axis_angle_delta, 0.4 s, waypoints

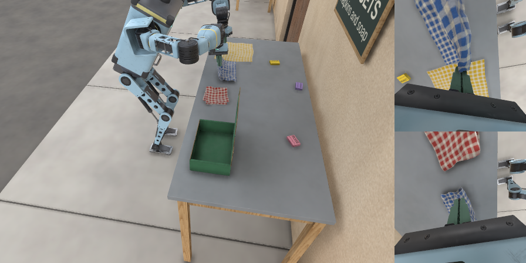R 473 -153 134, 14 0 -99, -99 2 -14, 2. L 480 91 136, 14 -1 -99, -85 51 -13, 2. Base. Camera 554 -1558 973, -11 69 -71, 99 15 0

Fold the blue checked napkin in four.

right position: -2.9 0.0 -2.2; rotation: -0.01 -1.00 -0.01 0.8; gripper: 0.3
left position: -3.0 0.1 -2.2; rotation: 0.40 -0.92 0.02 0.7; gripper: 0.1
base: 0.0 0.0 0.0
